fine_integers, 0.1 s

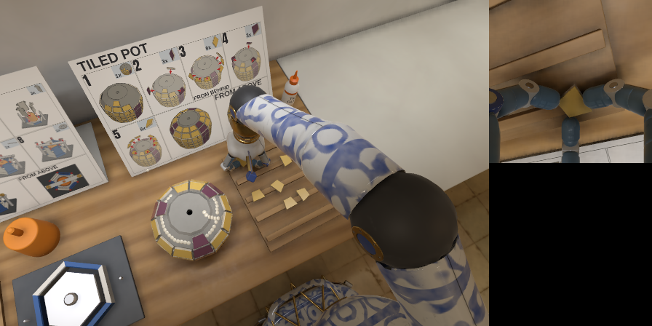R 625 69 15, 1 -1 -100, 75 66 -1, 26, tips 0 -20 133, 19 10 133, -18 11 133. Base. Camera 357 241 713, 34 -22 -91, -44 -90 5
62492,6943,1544,12969,28500,-161,2575,0,-1969,13290,1896,1044,13273,-1836,1079,13297,0,0,0

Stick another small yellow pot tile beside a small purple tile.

62501,6931,1537,12958,28504,-160,1766,0,-1654,13294,1406,852,13274,-1348,784,13298,2,-19,0
